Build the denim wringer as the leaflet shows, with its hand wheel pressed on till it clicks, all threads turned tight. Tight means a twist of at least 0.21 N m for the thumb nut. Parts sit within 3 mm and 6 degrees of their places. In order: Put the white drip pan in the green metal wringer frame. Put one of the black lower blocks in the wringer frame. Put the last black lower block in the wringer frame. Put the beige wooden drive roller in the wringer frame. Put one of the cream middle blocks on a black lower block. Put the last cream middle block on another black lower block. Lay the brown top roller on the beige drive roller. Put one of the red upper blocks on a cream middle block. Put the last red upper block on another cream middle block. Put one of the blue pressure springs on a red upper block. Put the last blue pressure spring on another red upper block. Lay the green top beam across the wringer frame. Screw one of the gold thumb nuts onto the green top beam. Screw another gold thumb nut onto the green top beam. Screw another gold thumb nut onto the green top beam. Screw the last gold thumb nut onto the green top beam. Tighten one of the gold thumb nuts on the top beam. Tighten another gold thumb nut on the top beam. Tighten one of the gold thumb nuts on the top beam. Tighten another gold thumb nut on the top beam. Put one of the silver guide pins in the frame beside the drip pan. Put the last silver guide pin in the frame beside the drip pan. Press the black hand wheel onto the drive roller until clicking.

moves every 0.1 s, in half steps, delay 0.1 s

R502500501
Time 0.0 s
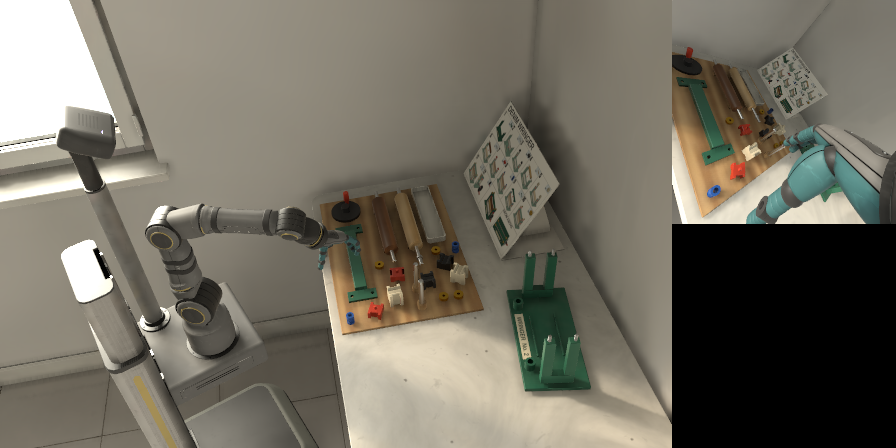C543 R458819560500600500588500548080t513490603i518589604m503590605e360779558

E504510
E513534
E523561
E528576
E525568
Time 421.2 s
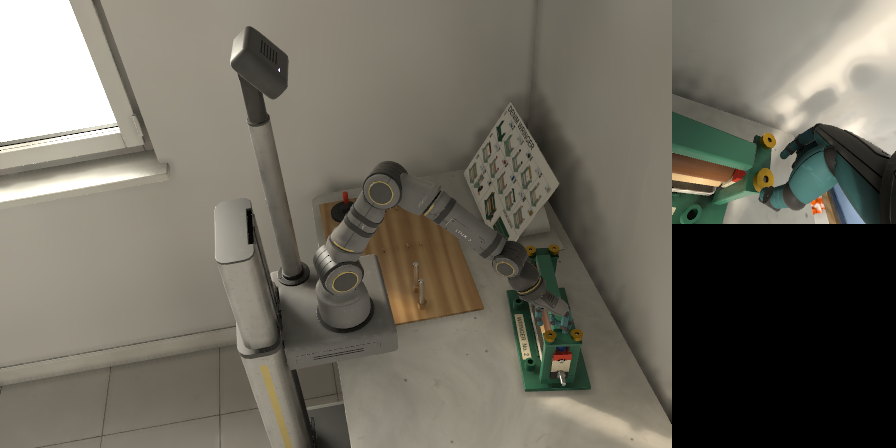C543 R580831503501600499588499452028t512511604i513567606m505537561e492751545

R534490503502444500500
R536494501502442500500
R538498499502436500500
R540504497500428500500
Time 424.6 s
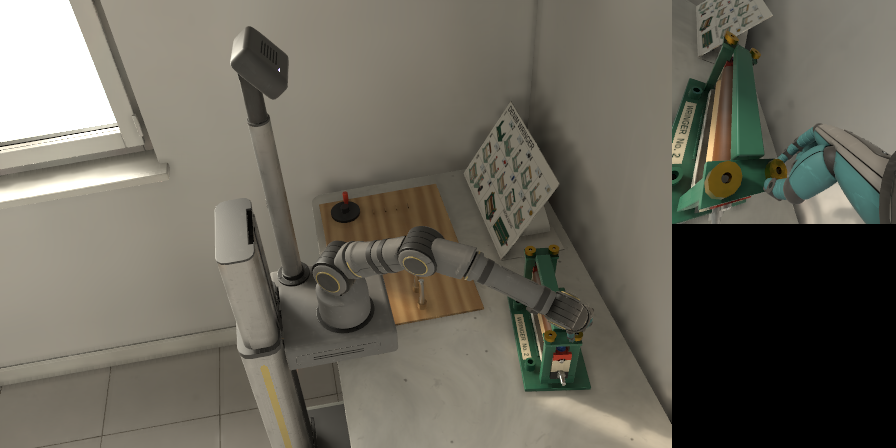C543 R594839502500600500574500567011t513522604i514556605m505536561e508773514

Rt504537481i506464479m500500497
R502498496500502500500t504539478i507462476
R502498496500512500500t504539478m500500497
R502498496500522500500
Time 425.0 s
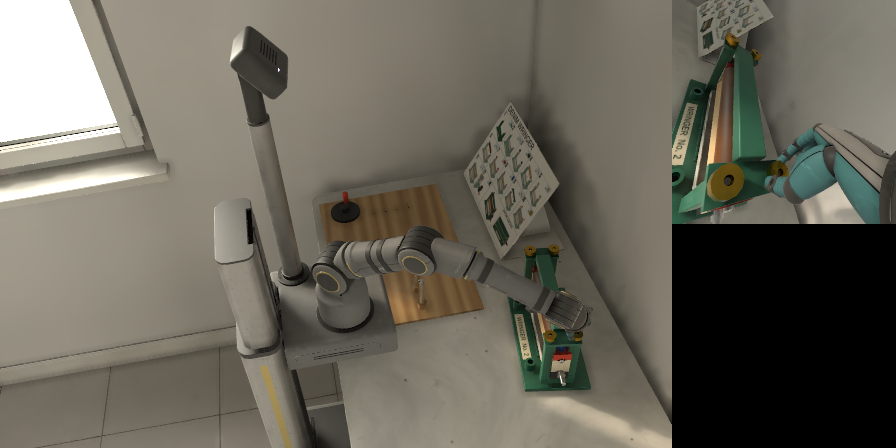C543 R594839502499600501574500567009t514524604i514554605m505537558e508773514

Rm500500497
R504498494498514500500
R504498494
Rm500501498
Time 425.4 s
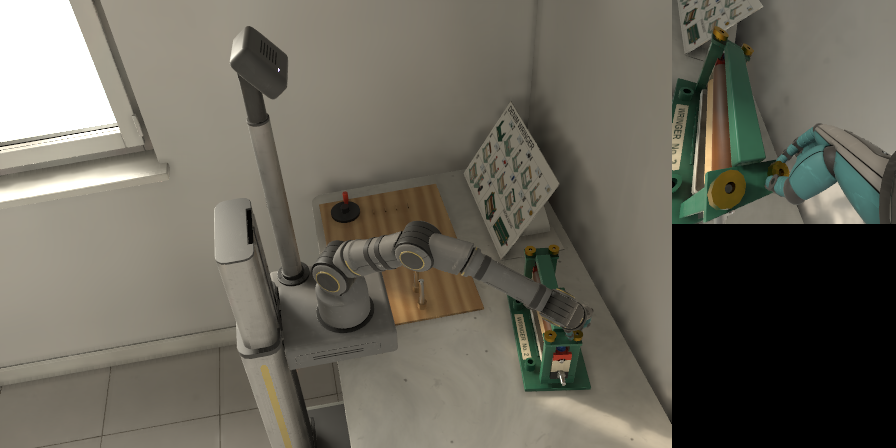C543 R594839502499600501580500560009t513524604i514554605m505537555e507771515

hold
hold
R502500498500500500500
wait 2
R502500498
R504500496500502500500t503525490i503475489
R504498494500506500500t500504499i500495499
R506498492500512498500t500499500i499501500
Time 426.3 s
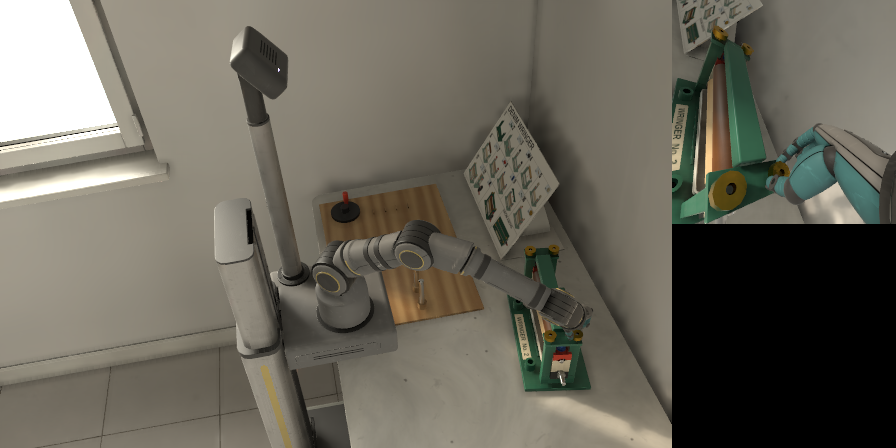C543 R593839502499600500580500560009t513524604i514554605m505538553e507770515

R504498492498516498500t500499500i499502500
R504498492498520498500t500499500i500502500
R502498494500522500500t500499500i500501500
R500500498500524500500t499492500i499506500m500499503
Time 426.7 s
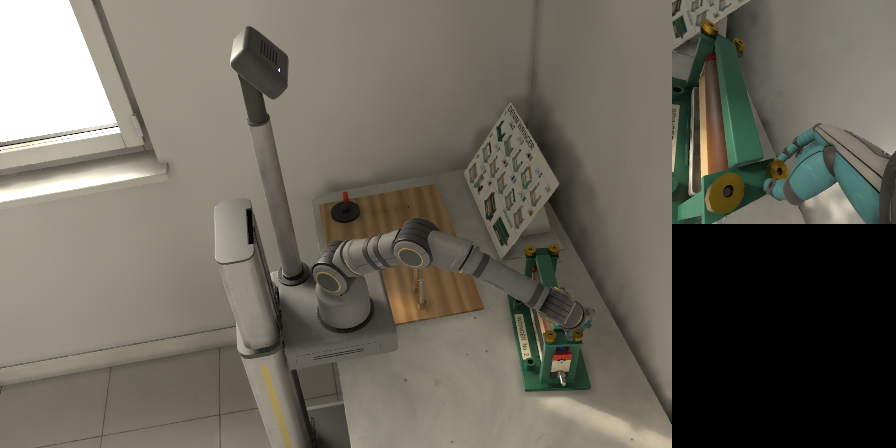C543 R594839501500600500584500554014t513521604i514558605m505538553e506769516

R500500500500526500500t499492500i499508500m500500505
R500498500500526500500t500495500m500500505
Rt500499500i499501500m500500505
Rm500499504
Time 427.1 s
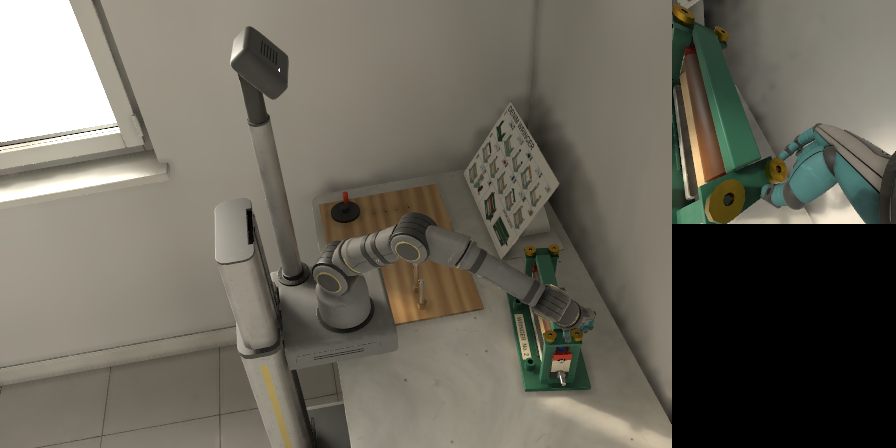C543 R594839501500600500590500543023t512515604i513564606m505537557e505766518

R500500500
Rm500500502
hold
Rt500501500i500498500
R500500500500502500500t500505500i500494500
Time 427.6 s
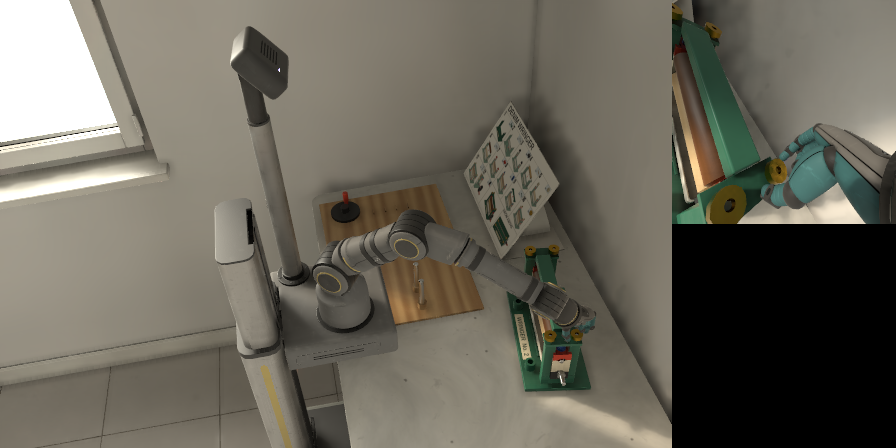C543 R594839501500600500593500538023t513515604i513564605m505536562e504765519

R500500500500504500500
Ri500494500
R500500500500504500500t500504500i500494500
Ri500494500
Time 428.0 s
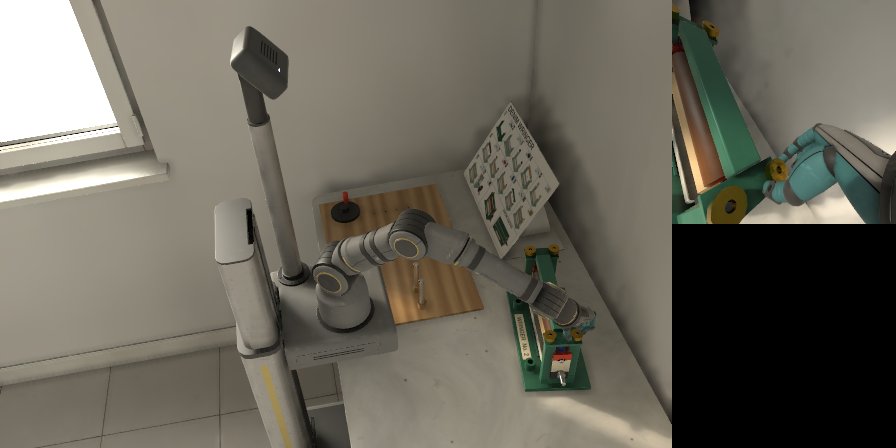C543 R594839501500600500593500536016t513519604i513558606m505537562e504765519

Rt500504500i500499499
R500500500500502500500t500499500i500497499
Rt501513497i503483495m500500499
R500498500500502500500t503528489i506468486m500500497
R500498500500502500500t505541478i509459474
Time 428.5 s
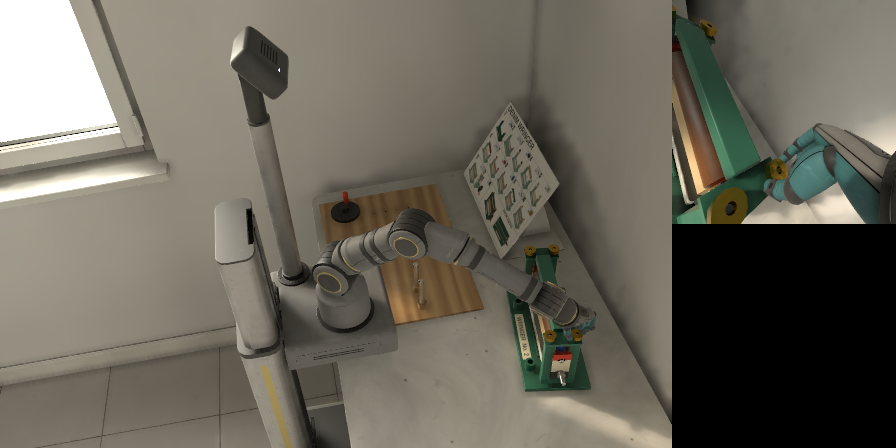C543 R594839501500600500594500535012t513521604i513556605m505537562e504765519

R498498500500508500500m500500497
R498498498500514500500i509460474m500500497
R500498498500514500500t506539478
Rm500500497
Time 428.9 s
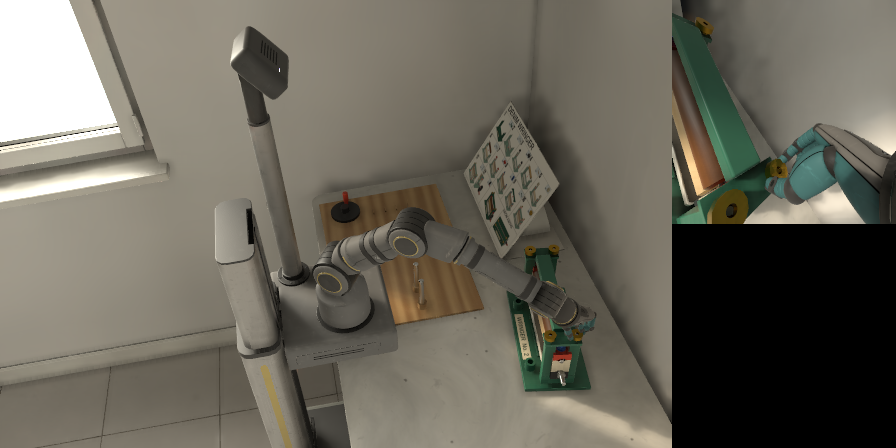C543 R594839501500600501595500532010t512523604i513555605m505537558e504764520

R500498498
hold
Rm500500498
hold
R500498500500506500500
R500498500500514500500m500501498
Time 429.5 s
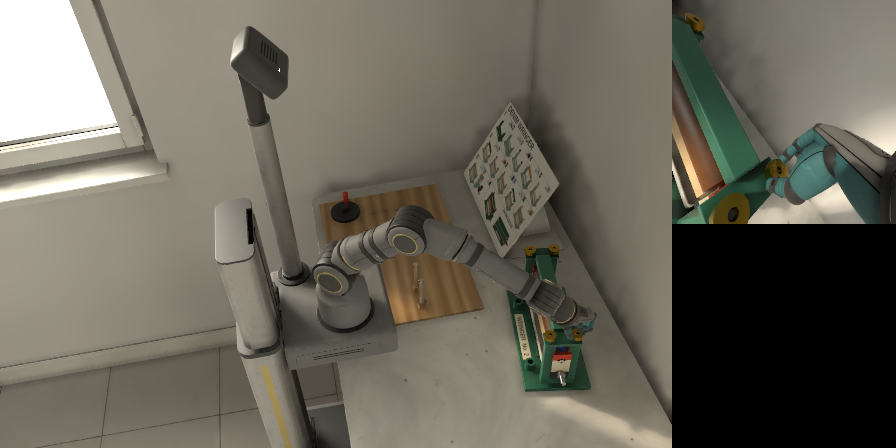C543 R594839501500600501596500528010t512523604i513555605m505537555e504764521

R500498500500524500500
R500498498498532500500
R500498498498534500500
R500498498500536500500
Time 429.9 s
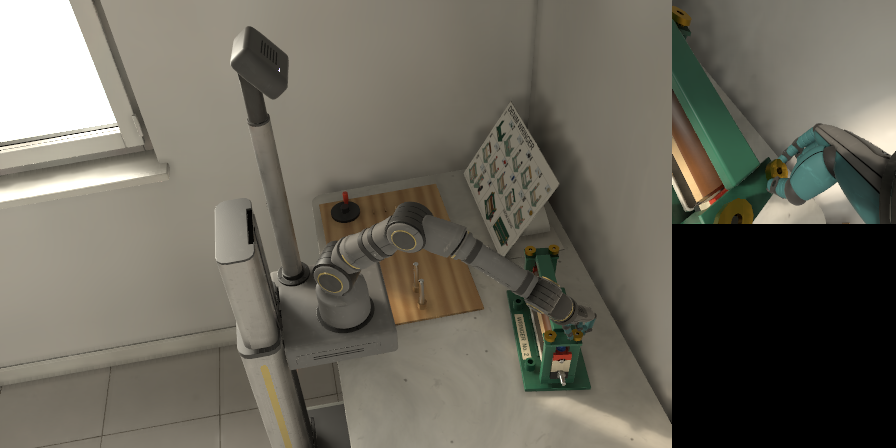C543 R594839502500600501598500518010t509523604i513554605m505538552e503762523

R500498496500536500500t511539478
R500498496500536500500
R500498496500532500500
R500498496500526500500t515539478
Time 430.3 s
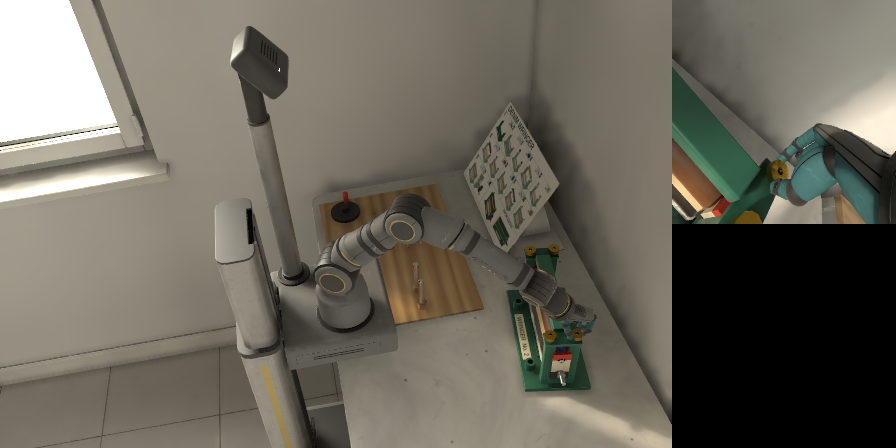C543 R594839502500600501600500499009t506524603i514554605m505538552e503760527

R498496494500520500500
R500500498500500500500
Rt518539477i508461475
hold
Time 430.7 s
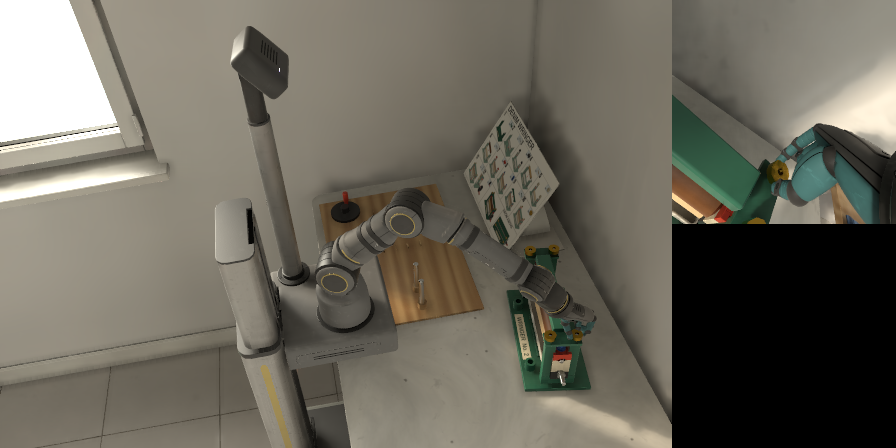C543 R594839502501600501599500489009t504524603i515554605m505538552e503760530

hold
Rt519540476
hold
R498498494500504502500
R498496490500510502500
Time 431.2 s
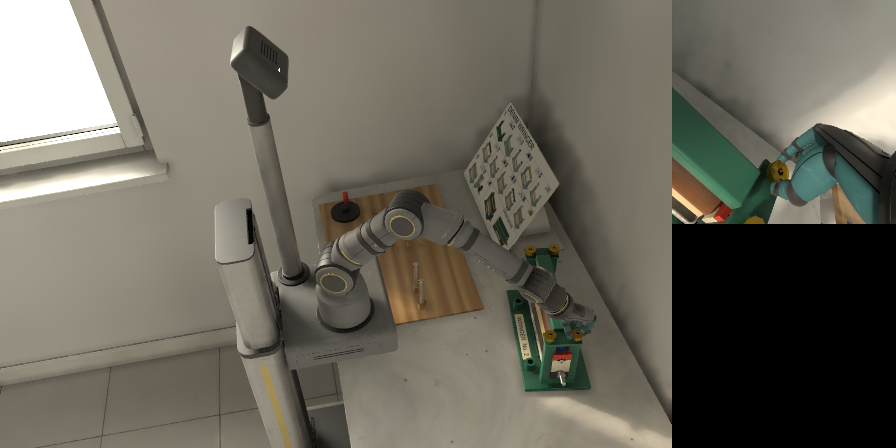C543 R594840502501600501600499492009t505524603i514554605m505538552e503760529

R496496488500514502500t520540476i509461476
R500500500500500500500
R500500500
hold
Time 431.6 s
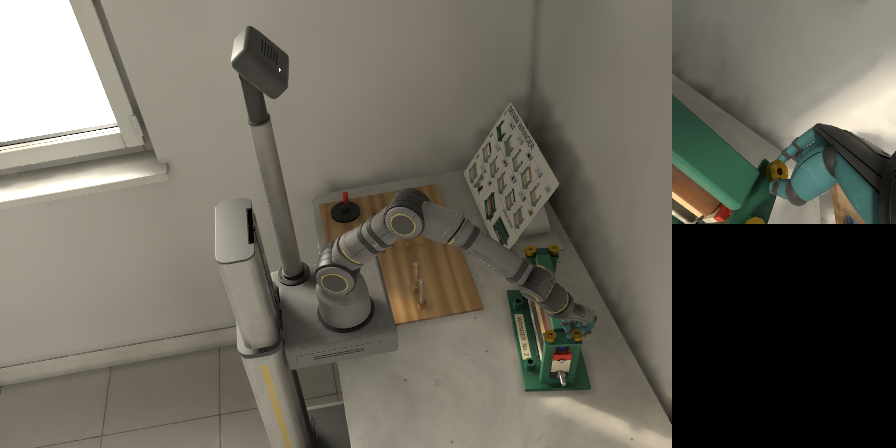C543 R594839502500600501599500490010t507523604i514554605m505538552e503760530

R500500500500498500500
Rt519541475
Rt516536482i507466482
R500498500t507514496i501486496
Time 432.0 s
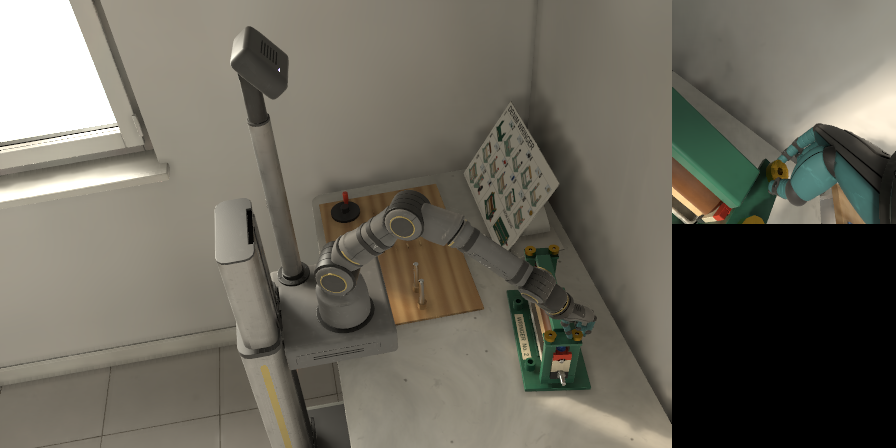C543 R594839502501600501600500493010t508523604i514554605m505538552e503760529

R500496500t500499500i500501500
Rt500499500i500501500
R500494498t501499500i500502500
R500492500t501499500i500502500
R500486500t502495500i500504500m500500501
